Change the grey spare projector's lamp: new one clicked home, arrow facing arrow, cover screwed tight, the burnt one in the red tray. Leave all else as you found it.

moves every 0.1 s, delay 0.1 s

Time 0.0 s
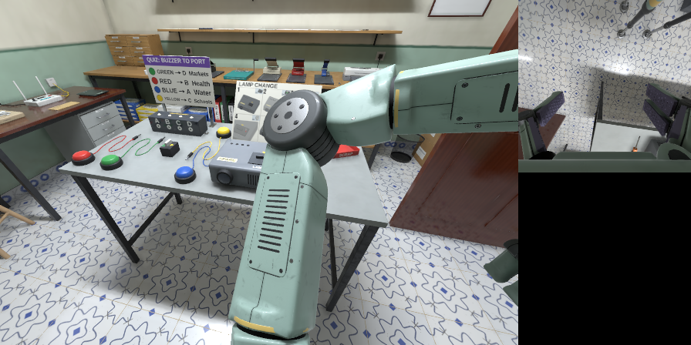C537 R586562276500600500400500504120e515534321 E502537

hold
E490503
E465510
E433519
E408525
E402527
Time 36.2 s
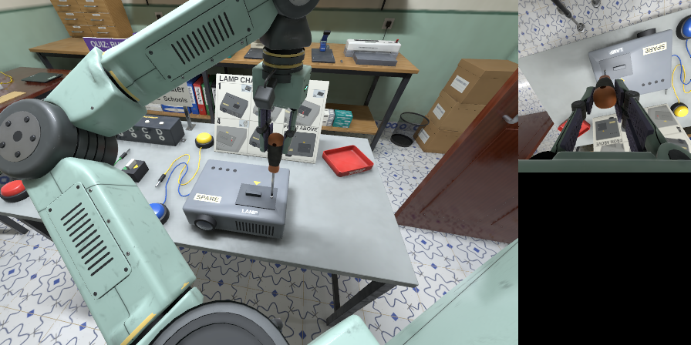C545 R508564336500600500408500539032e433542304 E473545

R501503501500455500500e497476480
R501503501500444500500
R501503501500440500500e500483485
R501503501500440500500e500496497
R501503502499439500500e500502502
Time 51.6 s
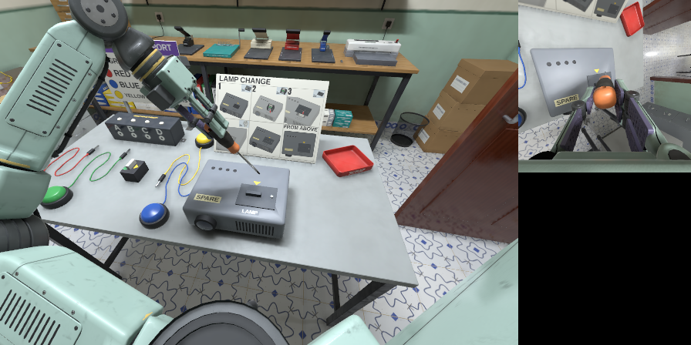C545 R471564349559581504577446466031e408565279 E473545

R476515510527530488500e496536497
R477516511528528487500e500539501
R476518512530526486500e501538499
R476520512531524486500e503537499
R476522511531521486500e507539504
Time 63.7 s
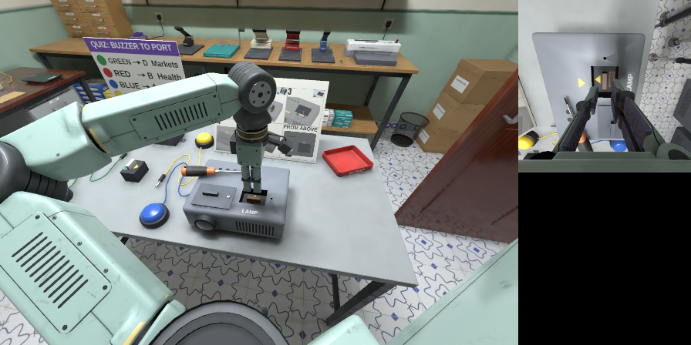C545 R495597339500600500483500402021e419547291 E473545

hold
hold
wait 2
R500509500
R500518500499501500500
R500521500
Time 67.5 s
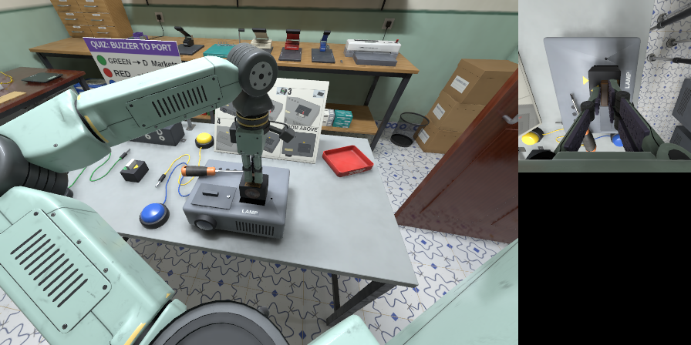C545 R497587340500600500483500401012e423542292 E473545

R547494528500493500500e537497543
R554504533500492500500e543505548
R555508534501492500500e547502543
R555508533501491500500
R555509533501491499500
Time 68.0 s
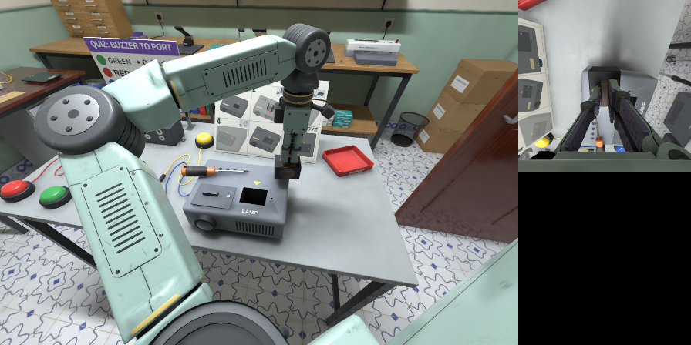C545 R525587357499600499498499400012e447541315 E473545

R555510534501492499500
R555511534502492499500
R555512534502491500500
R555512534501491500500
R555513534501492500500
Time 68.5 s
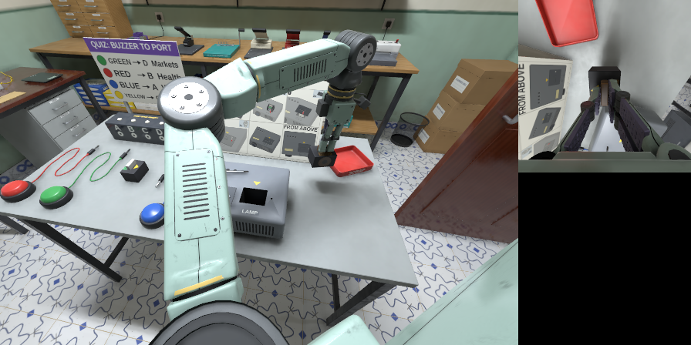C545 R555593375500600498514498401012e480545328 E473545

R553515533502492500500
R551517531502492499500
R546518529502493499500
R531517520502495500500
R517514511
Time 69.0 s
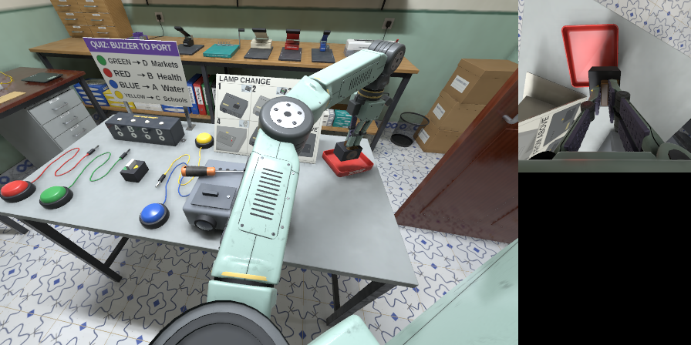C545 R579601389500600499527499404012e515554328 E473545

R506508505501499500500
R501503502
hold
R500500500
hold
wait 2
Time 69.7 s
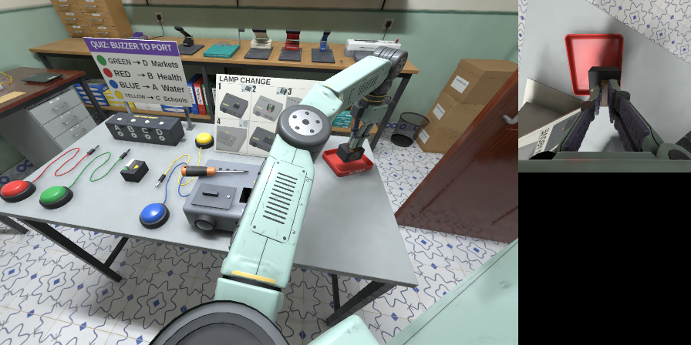C545 R581603391500600500527500404012e518556328 E473545

R501510501
R502520501
R501524501
R500522501
R500519500
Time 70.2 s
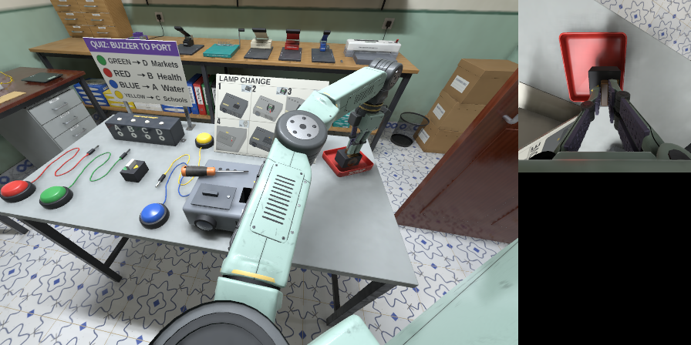C545 R582613391500600500527500404012e517560330 E473545

R500515500501499500518
R500509500
R499502500500500500500
R500500500
hold
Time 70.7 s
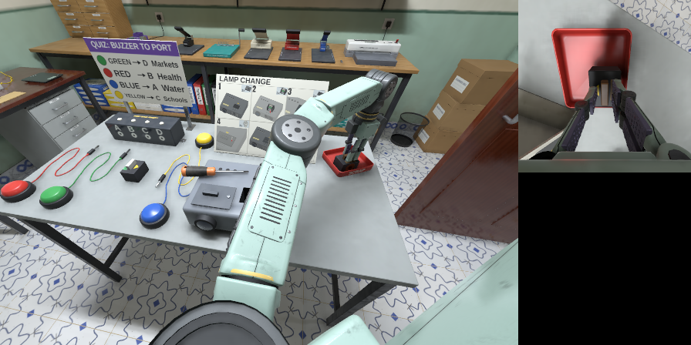C545 R582617391500600500528500404028e515562330 E473545

hold
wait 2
R499490500
R495480499
R477475498500496500500e474480501
R455478498500492500500
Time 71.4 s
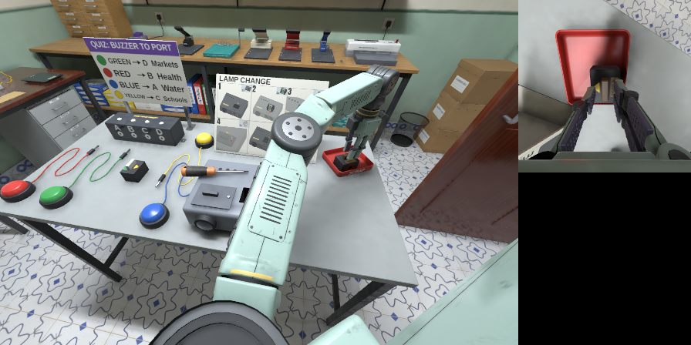C545 R581613391500600500528500404030e515560330 E473545

R441483498500490500500
R438489497499490500500
R436492496499489500500
R435494496499489500500
R435495496499489500500
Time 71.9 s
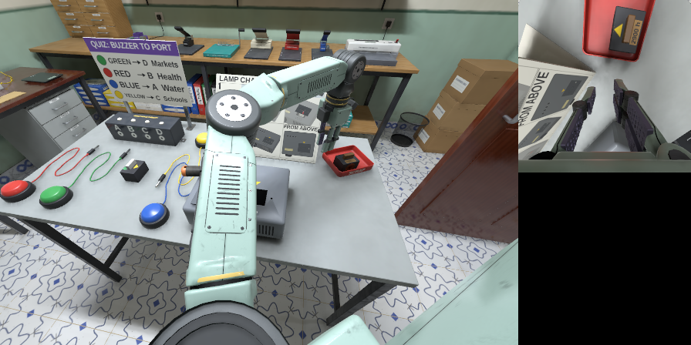C545 R548604390500600501546501411030e477548329 E473545

R433496496499489500500
R435497496499489500500
R436498497499489500500e453506484
R435498497499489500500e456508483
R434499496499489500500
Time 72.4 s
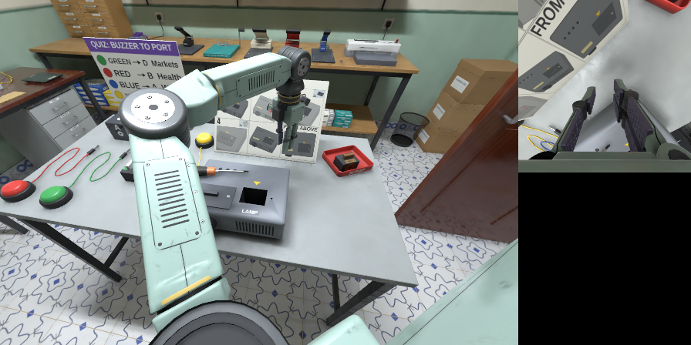C545 R513602388501600501563500422030e450548320 E473545

R435498496499489501500
R437498497499489501500
R435499497500489500500
R436499496500490500500
R437499496499490501500
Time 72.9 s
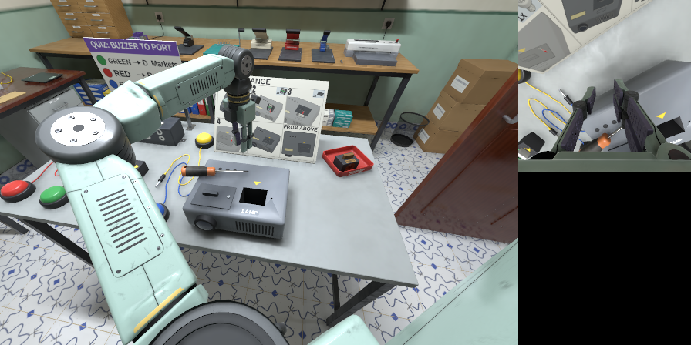C545 R478601386501600501578500437030e432548306 E473545

R435500497499489501500
R435500497500489500500
R435500496500489500500
R437500496500489501500
R437501497500489501500
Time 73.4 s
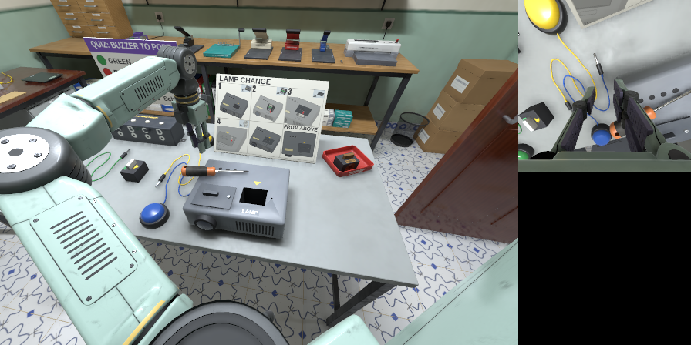C545 R446601384501600500588499452030e423549297 E473545

R436501496500489500500
R437501496500490500500
R436502497500489501500
R436503497500489501500
R441505497500490501500
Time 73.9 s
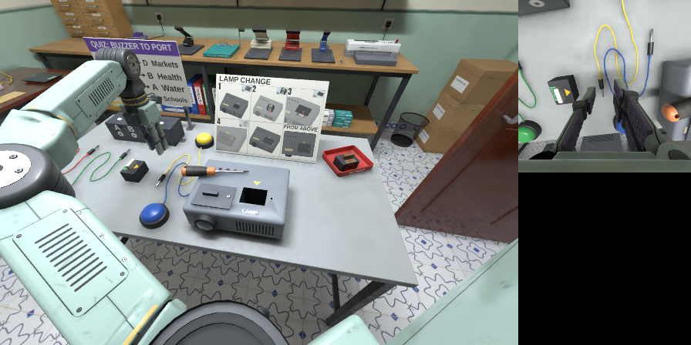C545 R408602382501600500596499473030e419553294 E473545

R447506497500491501500
R461508498500494501500
R478508500500497501500
R491504501
R497501501501499501500
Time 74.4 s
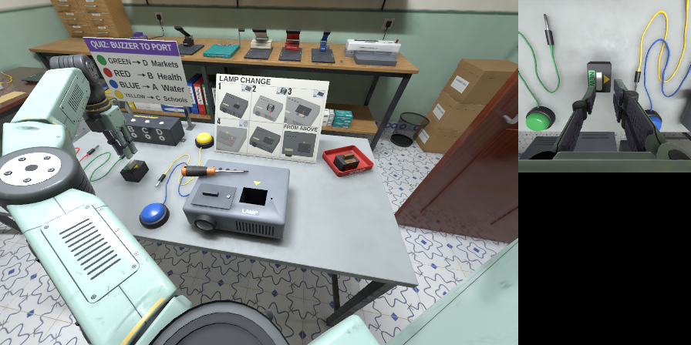C545 R387605381501600499599499485030e422557299 E473545

hold
R501500501500500501500
hold
hold
hold
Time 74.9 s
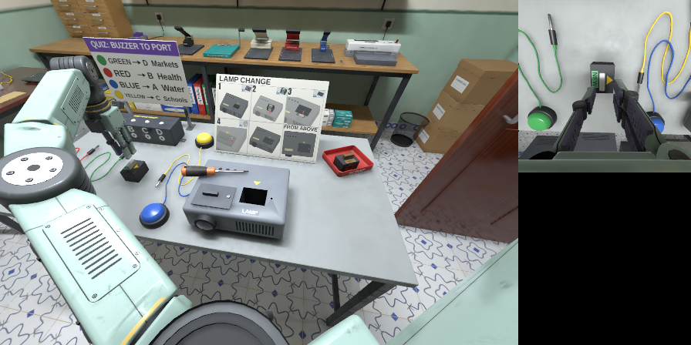C545 R387605381500600500599500485030e421557299 E473545

R498509501500501500500
R497518503500502500500
R497524503500502499500
R499523502
R500519501500501500500
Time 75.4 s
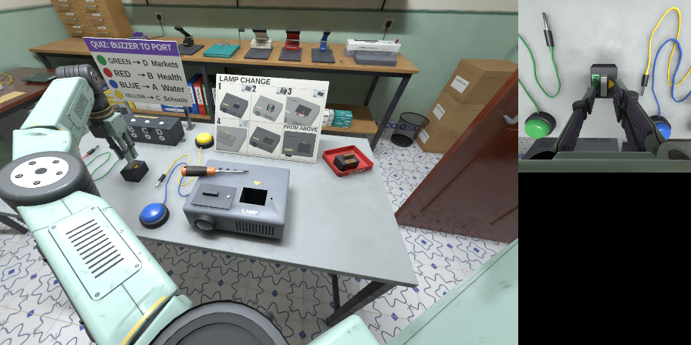C545 R386613382501600500599499483030e421562300 E473545

R500513500
R500507500
hold
hold
R500500500500500500470
